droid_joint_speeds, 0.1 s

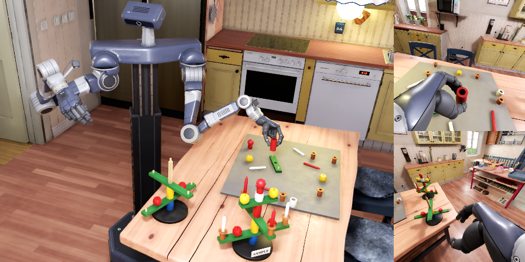R joints 74 78 -44 96 98 -90 32, 460 -302 363, 0 58 -82, 100 0 0, 46, tips 15 16 125, 23 77 126, 6 78 126, -10 40 66, -21 39 59. L joints -6 34 64 112 -6 -76 25, 457 505 165, 68 -10 -73, -16 -99 -1, 23, tips 15 -28 124, 24 -66 125, 7 -67 125, -10 -43 56, -22 -42 51. Torso joints 692. Base. Camera 1934 -281 1063, -85 24 -46, 25 97 4

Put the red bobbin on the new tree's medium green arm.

[0.00, 0.00, 0.00, 0.00, 0.00, 0.00, 0.00, 0.52, 0.000, 0.000, 0.000, 0.000, 0.000, 0.000, 0.000, 0.000, 0.000, 0.000, 0.000, 0.000, 0.000, 0.000, 0.000, -0.09, 0.02, -0.21, 0.12, 0.31, -0.41, -0.27, 0.92, 0.000, 0.000, 0.000, 0.000, 0.000, 0.000, 0.000, 0.000, 0.000, 0.000, 0.000, 0.000, 0.000, 0.000, 0.000, 0.000, 0.000, 0.000, 0.00]
